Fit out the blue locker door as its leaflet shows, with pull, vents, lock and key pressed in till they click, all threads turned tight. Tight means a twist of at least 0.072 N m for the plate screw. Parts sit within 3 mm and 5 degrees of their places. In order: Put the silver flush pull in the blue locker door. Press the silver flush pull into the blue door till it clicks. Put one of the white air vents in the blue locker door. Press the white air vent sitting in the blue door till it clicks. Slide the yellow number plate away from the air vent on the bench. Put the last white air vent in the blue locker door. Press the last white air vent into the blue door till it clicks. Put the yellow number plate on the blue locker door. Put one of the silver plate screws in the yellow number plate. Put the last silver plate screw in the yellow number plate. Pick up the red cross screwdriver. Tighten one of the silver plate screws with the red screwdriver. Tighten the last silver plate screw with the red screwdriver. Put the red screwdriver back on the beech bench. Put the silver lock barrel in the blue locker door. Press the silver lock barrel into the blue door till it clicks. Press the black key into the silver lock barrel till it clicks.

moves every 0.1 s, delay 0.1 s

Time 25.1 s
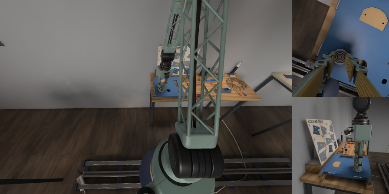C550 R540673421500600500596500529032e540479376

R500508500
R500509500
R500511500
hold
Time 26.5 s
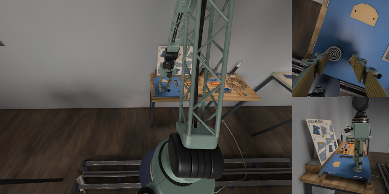C550 R551670422500600500598501519082e550478374

R552500504500514499500
R554500504500515499500
R553500504500515499500
R554500504501515498500
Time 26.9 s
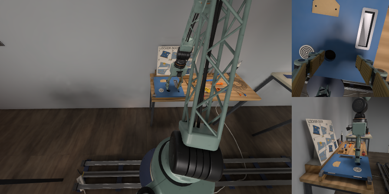C550 R573670423498600500600502497096e566479373

R553500504500515498500
R553500504500515498500
R554500504500515498500
R554500504500514498500
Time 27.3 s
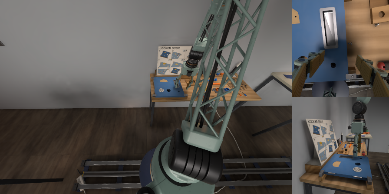C550 R599670425498600500596502471096e581482372

R553501504500514498500
R553501504500515498500
R553499504500515498500
R553500504500515498500
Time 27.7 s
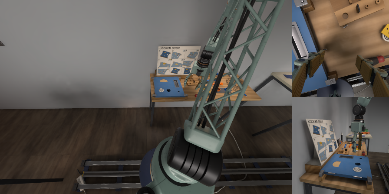C550 R620670427498600500588502453096e595486370

R554500504500515497500
R554500505500515497500
R553500505501514498500
R551501504501514498500
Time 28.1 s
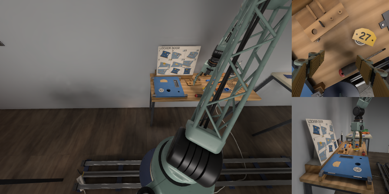C550 R643670428499600500576501435096e608492368

R547501504500513498500
R535505503500510498500
R523509502501506498500
R511506501
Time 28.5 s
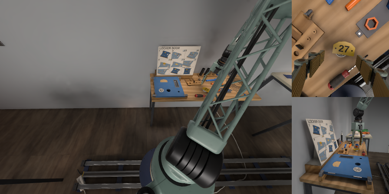C550 R662672429498600500563501422096e617498368

R503502501
hold
R499500500500500499500
R499502500
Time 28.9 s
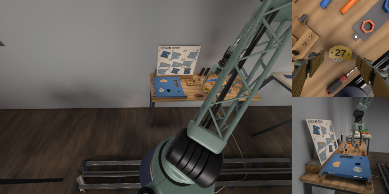C550 R663672430500600500563500422096e617498368

R499510500
R500518500500499500500
R500520500500498500500
R499517500
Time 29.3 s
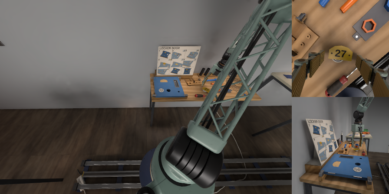C550 R662678429500600500564500423096e618502370

R499514500
R500511500
hold
R500501500
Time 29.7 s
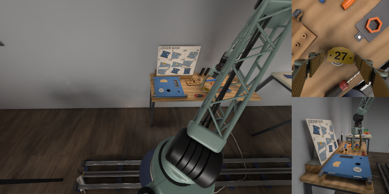C550 R662683430500600500564500423096e620504372

hold
R500500500500500500460
R500500500500500500460
R500500500500500500460
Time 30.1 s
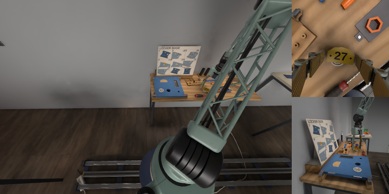C550 R662683430500600500564500423090e620504372

R500500500500500500460
R500500500500500500460
R500500500500500500490
R500500500500500500490
R500500500500500500490
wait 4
R493496499500495500500
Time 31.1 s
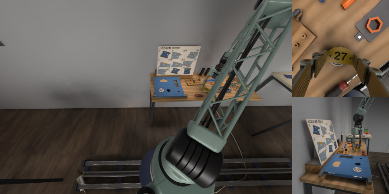C550 R662683430500600500564500423079e620504372

R486492499500488500500
R476493498500481499500
R470498498499476500500
R466501498499474500500
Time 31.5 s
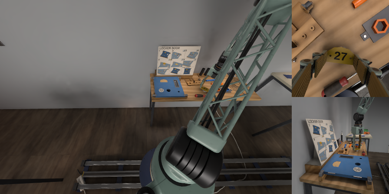C550 R653681429501600500582500443079e614500372

R466501498499473501500
R467500498500474501500
R471501498500476501500
R474501497499479501500
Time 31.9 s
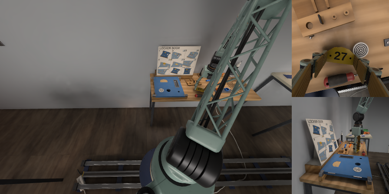C550 R639681428501600501598499479079e606496374

R478503498499483501500
R483508499500487502500
R489512500500492501500
R495513500500496501500
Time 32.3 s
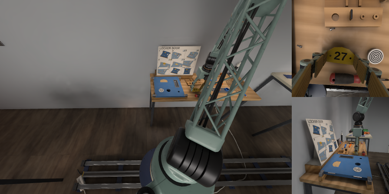C550 R631685428501600500600499499079e602497377

R498509500
R500505500
hold
R500500499500500500500
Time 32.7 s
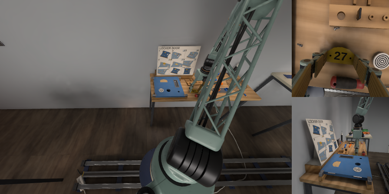C550 R630687428500600500600500501079e603499378

hold
hold
hold
R500500501500500500512
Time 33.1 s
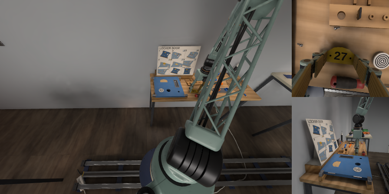C550 R630687427500600500600500501079e603499378

hold
R500500500
hold
R500497500
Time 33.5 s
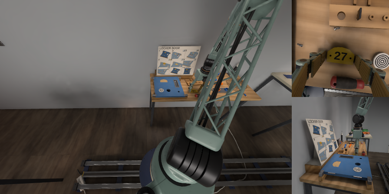C550 R630687428500600500600500501091e603499378

R500492500
R501485500
R502479500
R509474501500502500479
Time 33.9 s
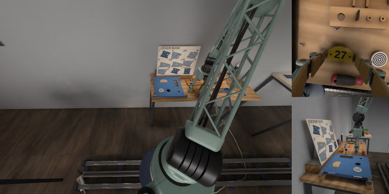C550 R631681427500600500600500501091e601495375

R519470501500504500500
R530474502499507500500
R540483503499510500500
R546493504500511500500
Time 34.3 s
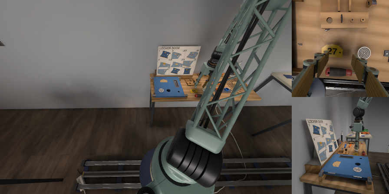C550 R646670428500600500599500489070e605491369

R546498503500510500500
R537501503500508500500
R526507502500506499500
R514509501
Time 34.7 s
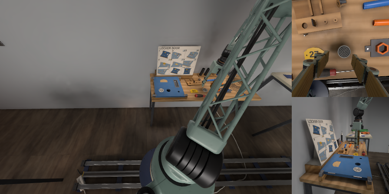C550 R660671429499600500597501478070e615496368

R505504500
hold
R500500500
hold
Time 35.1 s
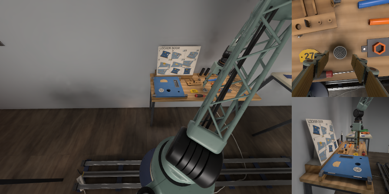C550 R660672429500600500597500478070e615497368

R500506501500501500500
R499517502
R499524502
R499524501
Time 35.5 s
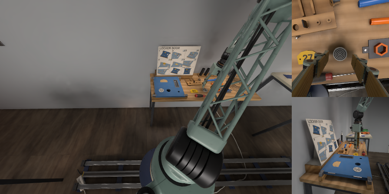C551 R660678430500600499597500477070e617501371

R499518500
R500515500
R500509500
hold
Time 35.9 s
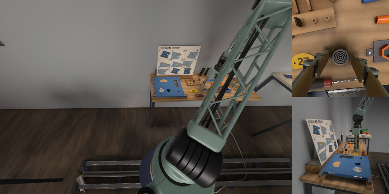C550 R660684430500600500597500477070e619505373

hold
R500500500500500499460
R500500500500500500460
R500500500500500500460
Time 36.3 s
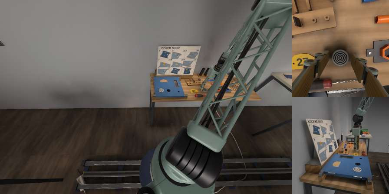C550 R660684430500600500597500477049e619505374

R501500500500500500460
R500500500500500500490
R500500500500500500490
R500500500500500500490
hold
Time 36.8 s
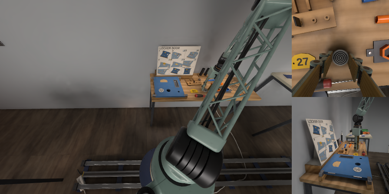C550 R660684430500600500597500477047e619505373

hold
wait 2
R498488500
R495476500500499500500
R486465499500498500500
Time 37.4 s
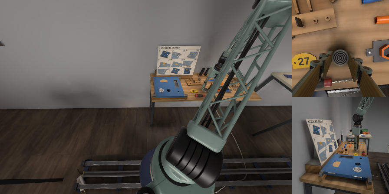C550 R659679430500600500597500477047e617501372

R475465498500496500500
R462473496499494500500
R453485495499493501500
R448495496499493501500
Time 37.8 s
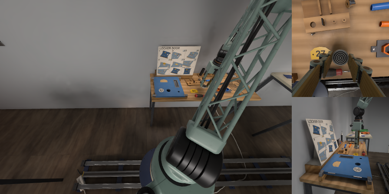C550 R644668429501600501599499485047e605489368

R447498495499492501500
R447499495499492502500
R446500495499492502500
R446500495499492502500
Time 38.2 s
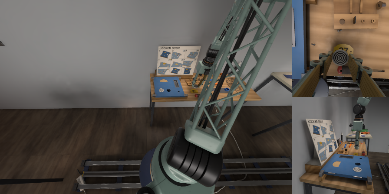C550 R618667427502600501600498499047e591483369

R446500495499492502500
R447500495499492502500
R447500495500492502500
R447499495500492502500
